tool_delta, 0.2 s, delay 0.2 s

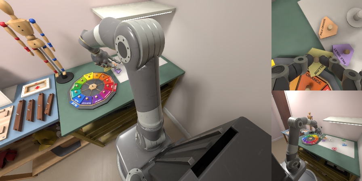R -251 473 628, 0 90 43, 100 0 -1, 11, tips 0 -19 176, 30 111 168, 0 15 178, -30 110 168. Base. Camera 556, 0 79 61, 100 0 0

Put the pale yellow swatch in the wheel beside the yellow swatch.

R465488482524500447489t500503499i500505495m500495498r500500500
